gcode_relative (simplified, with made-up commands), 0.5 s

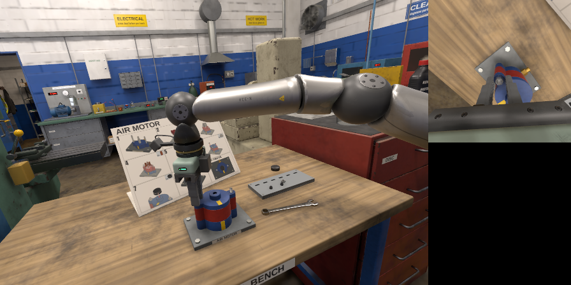R 630 -337 103, 0 0 -100, -34 -94 0, 21. Base. Camera 623 102 377, -11 -95 -29, -98 15 -11

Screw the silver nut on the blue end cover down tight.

G91 G1 X0.0 Y0.0 Z0.0 A0.0 B0.0 C38.4 S21.0
